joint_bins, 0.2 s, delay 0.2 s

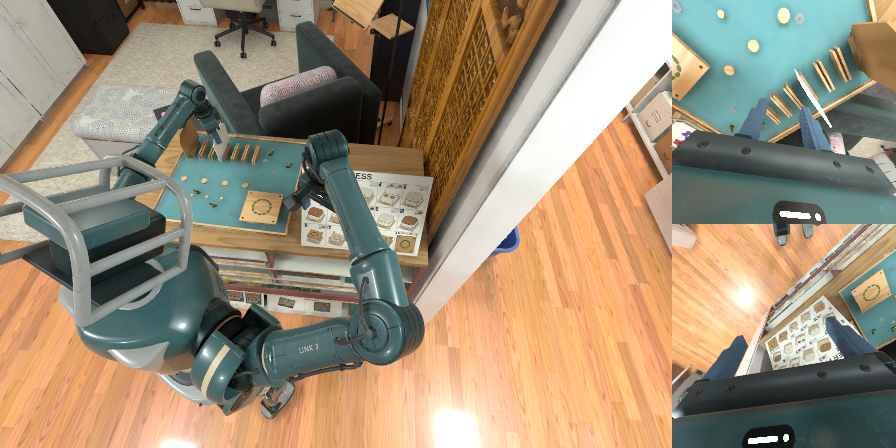R joints 147 41 -114 102 -47 98 -125, 373 -187 1321, 0 0 -100, 0 100 0, 110. L joints 58 44 -28 63 48 -104 -25, 562 466 1050, 10 3 -99, 39 92 7, 45. Torso joints 497. Base. Camera 47 -425 1952, 43 29 -85, 57 -82 1

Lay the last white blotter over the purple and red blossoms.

128 128 128 128 128 128 128 255 127 126 135 121 117 140 164 91 128 128 128 128
